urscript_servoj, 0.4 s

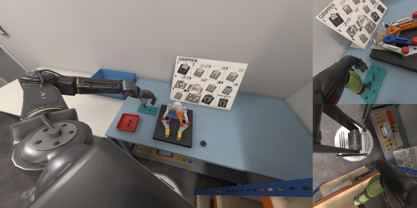R joints -63 8 -1 140 1 -80 -43, 1 -251 756, -43 -49 -76, 48 59 -65, 96, tips 15 -12 123, 21 106 124, 4 106 125, -13 107 122, -28 104 102. L joints 70 81 -92 118 54 -39 36, 430 326 901, 0 0 -100, -96 28 0, 39, tips 15 -20 124, 24 -74 125, 7 -74 125, -10 -41 66, -21 -39 59. Torso joints 459. Base. Head 33 49. Camera 85 44 1425, 55 36 -76, 55 -84 0
servoj([-1.1048, 0.1338, -0.0236, 2.4476, 0.0102, -1.3991, -0.7470]) # right
rq_move(0) # right
set_thumb([0.015, -0.012, 0.123]) # right
set_index([0.021, 0.106, 0.124]) # right
set_middle([0.004, 0.106, 0.125]) # right
set_ring([-0.013, 0.107, 0.122]) # right
set_little([-0.028, 0.104, 0.102]) # right
servoj([1.2202, 1.4065, -1.6137, 2.0508, 0.9495, -0.6825, 0.6309]) # left
rq_move(151) # left
set_thumb([0.015, -0.020, 0.124]) # left
set_index([0.024, -0.074, 0.125]) # left
set_middle([0.007, -0.074, 0.125]) # left
set_ring([-0.010, -0.041, 0.066]) # left
set_little([-0.021, -0.039, 0.059]) # left
set_torso([0.459])
set_base([0.000, 0.000, 0.0000])
set_head([0.5781, 0.8567])

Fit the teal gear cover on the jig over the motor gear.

servoj([1.2069, 1.4004, -1.6182, 2.0423, 0.9313, -0.6693, 0.6398]) # left
rq_move(152) # left
set_index([0.023, -0.074, 0.126]) # left
set_middle([0.006, -0.074, 0.125]) # left
set_ring([-0.010, -0.041, 0.065]) # left
set_base([0.000, 0.000, -0.0002])
set_head([0.5770, 0.8565])
